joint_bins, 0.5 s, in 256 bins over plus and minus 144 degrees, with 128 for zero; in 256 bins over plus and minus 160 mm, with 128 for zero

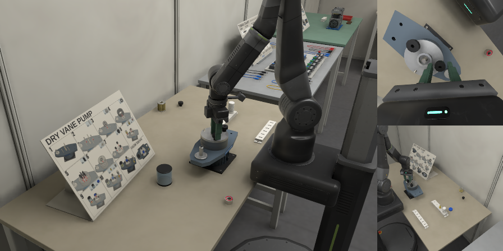R joints -32 22 125 0 33 167, 327 89 150, 0 0 -100, -71 70 0, 37. Torso joints 525. Base. Camera -133 1116 799, 43 -76 -48, -87 -50 1

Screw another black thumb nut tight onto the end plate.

128 128 128 128 128 106 85 128 128 128 128
